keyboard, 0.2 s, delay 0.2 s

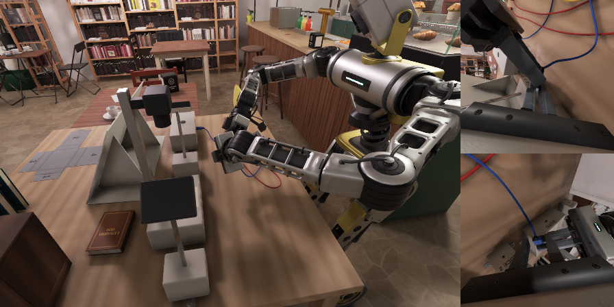R -26 439 635, -36 58 -73, 33 -65 -68, 32. L -48 440 614, -33 64 69, 28 76 -58, 8. Base. Camera 556, -2 57 82, 100 3 0

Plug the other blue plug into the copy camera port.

R> w1 x32 L> x8
